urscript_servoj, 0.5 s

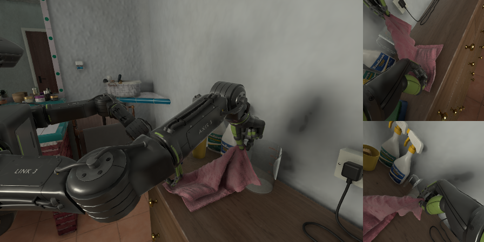R joints 94 41 -70 57 84 -64 -6, 688 -305 181, 17 6 -98, 92 34 18, 0, tips 17 45 122, 27 57 126, 2 50 124, -10 43 56, -22 42 51. L joints 95 3 -100 85 63 -55 58, 505 -150 18, 3 -3 -100, -80 59 -4, 0, tips 17 -51 117, 22 -58 123, 6 -56 121, -10 -40 61, -21 -40 56. Torso joints 330. Camera 282 -696 427, 43 86 -29, 89 -45 -2
servoj([1.6444, 0.7218, -1.2154, 0.9994, 1.4714, -1.1099, -0.1035]) # right
rq_move(255) # right
set_thumb([0.017, 0.045, 0.122]) # right
set_index([0.027, 0.057, 0.126]) # right
set_middle([0.002, 0.050, 0.124]) # right
set_ring([-0.010, 0.043, 0.056]) # right
set_little([-0.022, 0.042, 0.051]) # right
servoj([1.6627, 0.0476, -1.7440, 1.4819, 1.1019, -0.9645, 1.0063]) # left
rq_move(255) # left
set_thumb([0.017, -0.051, 0.117]) # left
set_index([0.022, -0.058, 0.123]) # left
set_middle([0.006, -0.056, 0.121]) # left
set_ring([-0.010, -0.040, 0.061]) # left
set_little([-0.021, -0.040, 0.056]) # left
set_torso([0.330])

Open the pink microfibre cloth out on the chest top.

servoj([1.5313, 0.7642, -1.1578, 0.8909, 1.5561, -1.0436, -0.3362]) # right
set_thumb([0.019, 0.069, 0.110]) # right
set_index([0.020, 0.041, 0.119]) # right
set_middle([0.005, 0.040, 0.117]) # right
set_ring([-0.011, 0.042, 0.056]) # right
set_little([-0.021, 0.041, 0.051]) # right
servoj([1.6594, 0.0474, -1.7450, 1.4807, 1.0990, -0.9628, 1.0069]) # left
set_thumb([0.017, -0.053, 0.118]) # left
set_index([0.023, -0.053, 0.123]) # left
set_middle([0.006, -0.052, 0.122]) # left
set_ring([-0.010, -0.040, 0.063]) # left
set_little([-0.021, -0.039, 0.057]) # left
set_torso([0.331])
